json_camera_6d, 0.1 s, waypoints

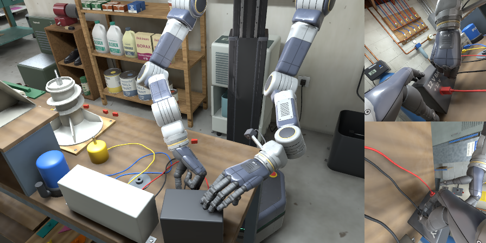R 5 204 792, -29 96 2, 96 29 0, 2, tips 19 35 124, 16 58 125, 6 45 63, -10 43 56, -22 42 51. L 99 205 731, -43 87 26, 75 18 64, 96, tips 15 12 123, 21 -107 123, 4 -107 125, -12 -107 121, -28 -104 102. Base. Camera 675, -7 -82 -57
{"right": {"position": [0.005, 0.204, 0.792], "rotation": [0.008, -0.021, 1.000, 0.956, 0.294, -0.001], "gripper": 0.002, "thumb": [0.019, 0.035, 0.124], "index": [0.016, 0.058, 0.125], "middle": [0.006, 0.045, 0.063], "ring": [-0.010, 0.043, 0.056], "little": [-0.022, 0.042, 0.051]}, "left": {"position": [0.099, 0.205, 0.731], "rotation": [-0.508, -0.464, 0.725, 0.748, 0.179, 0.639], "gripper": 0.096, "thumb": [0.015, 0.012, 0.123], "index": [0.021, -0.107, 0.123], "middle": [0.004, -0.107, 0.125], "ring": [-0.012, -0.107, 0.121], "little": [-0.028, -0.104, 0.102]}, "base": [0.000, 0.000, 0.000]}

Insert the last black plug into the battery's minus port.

{"right": {"position": [0.004, 0.206, 0.791], "rotation": [0.015, -0.010, 1.000, 0.955, 0.297, -0.012], "gripper": 0.000, "thumb": [0.019, 0.039, 0.122], "index": [0.017, 0.053, 0.123], "middle": [0.006, 0.045, 0.063], "ring": [-0.010, 0.043, 0.056], "little": [-0.021, 0.041, 0.051]}, "left": {"position": [0.099, 0.207, 0.733], "rotation": [-0.509, -0.462, 0.726, 0.765, 0.143, 0.628], "gripper": 0.089, "thumb": [0.015, 0.012, 0.123], "index": [0.021, -0.111, 0.122], "middle": [0.004, -0.089, 0.127], "ring": [-0.012, -0.107, 0.121], "little": [-0.028, -0.104, 0.102]}, "base": [0.000, 0.000, 0.000]}
